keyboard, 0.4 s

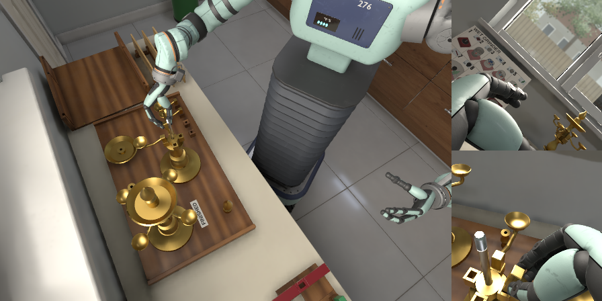R -155 611 428, 33 84 -44, -93 22 -28, 6, tips 12 28 104, 17 48 105, 4 46 105. L 395 580 216, -92 -9 37, 37 9 93, 81, tips 13 10 103, 18 -89 104, 3 -89 105. Camera 829, 2 87 49, 100 -2 0

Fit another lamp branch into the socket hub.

R> a5 f2 s3 q10 x6
